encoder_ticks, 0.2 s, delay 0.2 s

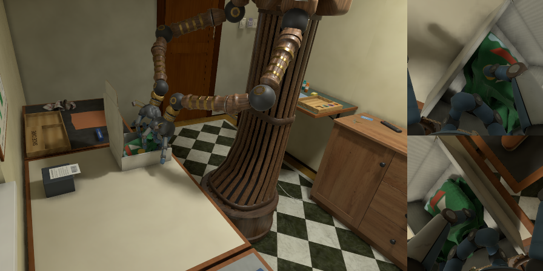R joints 32 71 -124 91 38 -47 -94, 725 -84 832, 42 13 -90, -90 -3 -43, 4, tips 0 -12 179, 146 0 157, 0 11 178, 26 0 113. L joints 38 53 -105 90 31 -60 -115, 726 61 833, 42 -12 -90, 90 -4 43, 34, tips 0 36 181, 146 0 157, 0 -17 179, 26 0 113. Torso joints 504. Base. Camera 1173 1208 1568, -49 -74 -47, -86 51 9
2412,2861,642,3082,2478,1517,976,4,0,-12,179,146,0,157,0,11,178,26,0,113,2483,2650,849,3070,2398,1361,741,34,0,36,181,146,0,157,0,-17,179,26,0,113,504,0,0,2048

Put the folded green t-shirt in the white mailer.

2413,2860,642,3081,2477,1517,976,4,0,-21,181,145,0,158,0,17,179,25,0,113,2483,2650,849,3070,2398,1361,741,32,0,35,179,145,0,157,0,-17,178,25,0,113,504,0,0,2048
